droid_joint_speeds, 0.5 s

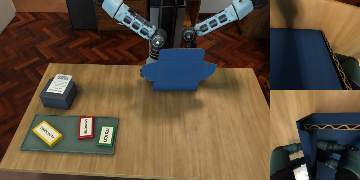R joints 85 23 -120 94 70 -62 -11, 463 -104 7, 16 -10 -98, 0 99 -10, 5, tips 19 -11 106, 19 10 105, -19 11 108, -19 -11 107. L joints 82 21 -123 103 45 -71 17, 456 100 3, 43 18 -88, -13 98 14, 5, tips 19 12 107, 19 -9 104, -19 -11 106, -19 11 107. Torso joints 714. Base. Camera 1279 -147 802, -69 -4 -73, -3 100 -2

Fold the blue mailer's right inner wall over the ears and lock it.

[-0.02, 0.02, -0.15, 0.28, -0.78, -0.06, 0.67, 0.95, 0.000, -0.004, 0.003, 0.000, 0.002, 0.002, 0.000, 0.002, 0.000, 0.000, -0.002, 0.000, 0.00, 0.00, 0.00, 0.00, 0.00, 0.00, 0.00, 0.99, 0.000, 0.000, 0.000, 0.000, 0.000, 0.000, 0.000, 0.000, 0.000, 0.000, 0.000, 0.000, 0.001, 0.000, 0.000, 0.000]
